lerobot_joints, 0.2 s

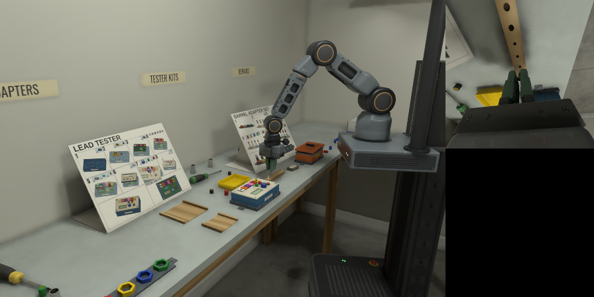R joints -13 47 107 0 27 -50, 485 99 66, 0 0 -100, -89 45 0, 7. Torso joints 584. Base. Camera 479 1469 540, 15 -95 -28, -99 -16 -1
{"j1.pos": -13.2, "j2.pos": 46.6, "j3.pos": 106.6, "j4.pos": -0.1, "j5.pos": 26.7, "j6.pos": -50.1, "grip.pos": 8, "t1.pos": 584.4, "forward.pos": 0.0, "left.pos": 0.0, "turn_left.pos": 0.0}

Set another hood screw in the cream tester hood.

{"j1.pos": -15.7, "j2.pos": 44.3, "j3.pos": 105.3, "j4.pos": -0.2, "j5.pos": 30.8, "j6.pos": -51.0, "grip.pos": 0, "t1.pos": 584.3, "forward.pos": 0.1, "left.pos": 0.0, "turn_left.pos": 0.0}
